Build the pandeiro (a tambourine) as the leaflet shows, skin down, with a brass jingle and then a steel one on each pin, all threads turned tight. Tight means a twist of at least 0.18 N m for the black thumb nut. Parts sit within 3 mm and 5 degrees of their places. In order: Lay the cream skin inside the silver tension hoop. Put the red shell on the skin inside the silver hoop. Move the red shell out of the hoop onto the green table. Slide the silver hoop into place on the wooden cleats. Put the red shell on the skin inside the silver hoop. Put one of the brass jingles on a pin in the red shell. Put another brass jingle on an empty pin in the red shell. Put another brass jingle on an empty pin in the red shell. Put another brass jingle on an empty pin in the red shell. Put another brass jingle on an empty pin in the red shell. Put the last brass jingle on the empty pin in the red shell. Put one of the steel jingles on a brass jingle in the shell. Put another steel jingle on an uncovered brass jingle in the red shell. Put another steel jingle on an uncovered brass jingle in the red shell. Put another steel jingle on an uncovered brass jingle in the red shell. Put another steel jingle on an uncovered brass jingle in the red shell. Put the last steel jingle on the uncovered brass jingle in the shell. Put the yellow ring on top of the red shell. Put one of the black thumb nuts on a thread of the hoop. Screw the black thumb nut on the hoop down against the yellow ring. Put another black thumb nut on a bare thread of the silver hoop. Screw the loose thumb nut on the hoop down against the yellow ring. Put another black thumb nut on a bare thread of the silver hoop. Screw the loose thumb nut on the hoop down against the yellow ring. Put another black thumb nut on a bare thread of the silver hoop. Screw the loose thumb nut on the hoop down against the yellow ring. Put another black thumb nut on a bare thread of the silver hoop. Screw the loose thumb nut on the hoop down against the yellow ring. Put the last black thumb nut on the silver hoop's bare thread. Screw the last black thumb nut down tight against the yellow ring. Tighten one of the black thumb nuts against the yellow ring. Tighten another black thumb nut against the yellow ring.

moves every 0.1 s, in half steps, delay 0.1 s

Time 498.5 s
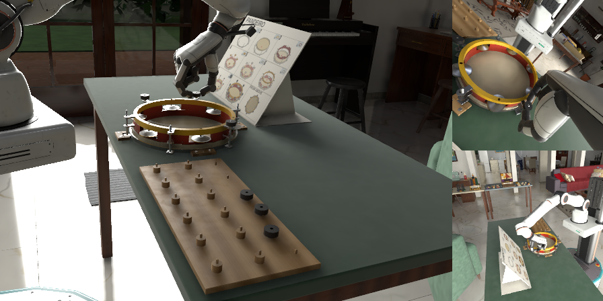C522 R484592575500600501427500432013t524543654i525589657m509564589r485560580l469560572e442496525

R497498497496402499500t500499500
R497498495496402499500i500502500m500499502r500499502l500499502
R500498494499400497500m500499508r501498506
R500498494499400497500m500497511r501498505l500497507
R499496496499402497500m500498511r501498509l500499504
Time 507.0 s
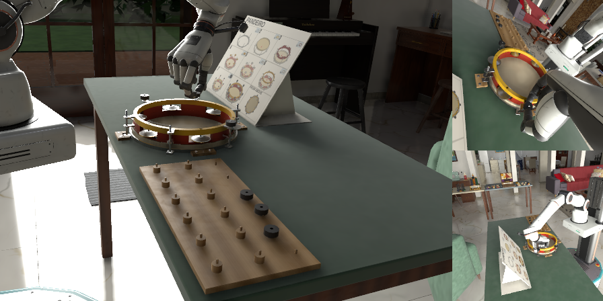C522 R484592575501600498445499416006t521546654i526585655m509562592r486558582l469558574e440496527

R501498498501558503500
R501498498503530503500m500502499r499502499l500501499
hold
R501496498502502501500
R499498497500500500500
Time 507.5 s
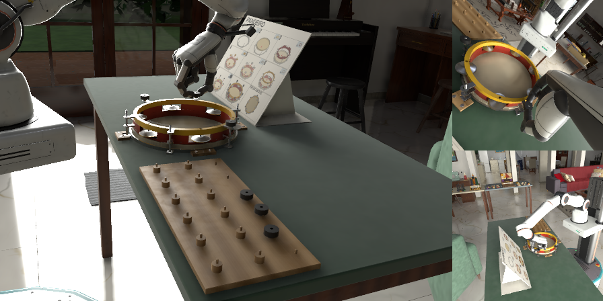C522 R484592575499600499421499438007t520546654i526585655m509564589r486560580l469559572e443497525

Rt509516493i502487494r500501499
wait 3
Rt506512495i501491496
Rt502503499i500497499
Rt500499500i500501500
Rt500499500
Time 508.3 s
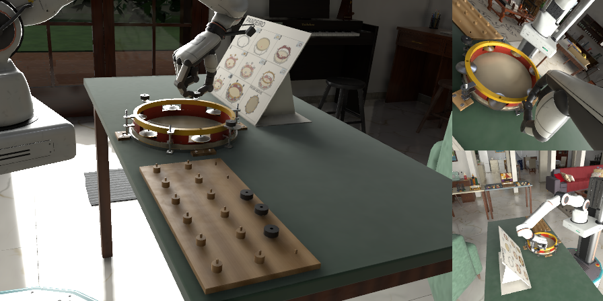C522 R484592575499600499422499438008t519545654i526585655m509564589r486561579l469560572e443497525

Rt501499500i500502500
R501498498t501498500i500502500
Rt502494500i499507500m500499503r500499502l500499502
Rt503493500i498509500m500499508r500499505l501498505
Rt503496501i498506501m500499508r500498505l502496506
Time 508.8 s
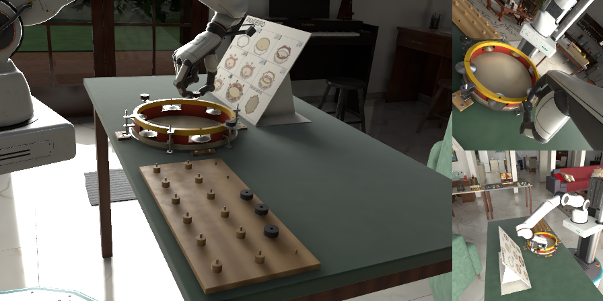C522 R484592575499600499421499439018t521539654i525593656m509563593r486560582l469558574e443497525

Ri499502501m500500509r500498509l501498507
Rt502501501m500499508r500500506
R499496497m500499507r500501505l500500504
R499492497r500500503
R500478494l501500502
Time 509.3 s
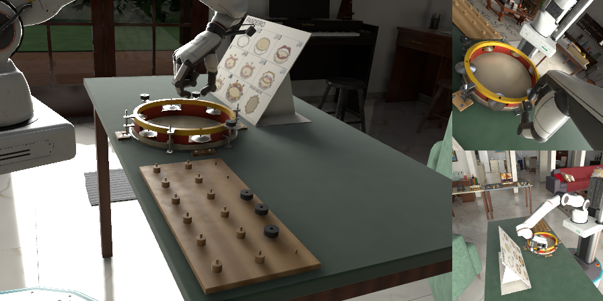C522 R484591575499600499421499439019t524538655i524595657m509562605r486559591l469556582e443497525

R502464486r500499502l501500502
R509454465500498500500r500499502
R515456440500496500500
R521470412500494500500
R526484391499492502500
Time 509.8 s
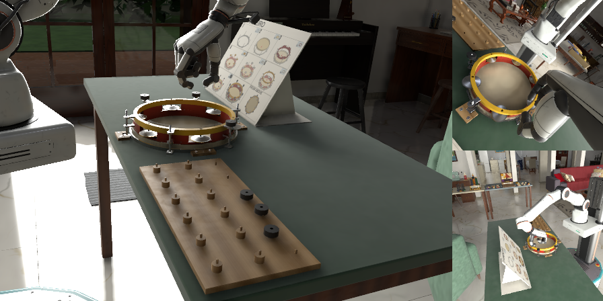C522 R487581563500600500423500436018t524539655i524595657m509562605r486557594l470556584e442484517

R529494381497490501500
R529498381498488499500
R529500381498486499500
R529498381497486501500
R529498381496486501500
